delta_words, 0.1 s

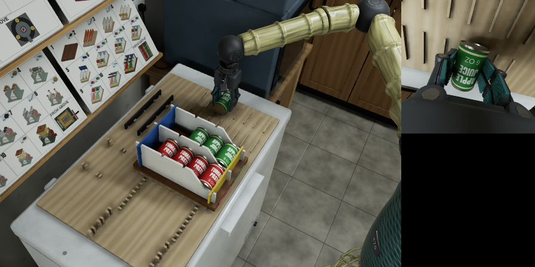R 127 985 1027, 1 100 1, -86 0 51, 53. Camera 1884, 3 75 66, 100 -4 0

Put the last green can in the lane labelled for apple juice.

R right 0 tipaway 0 close 10
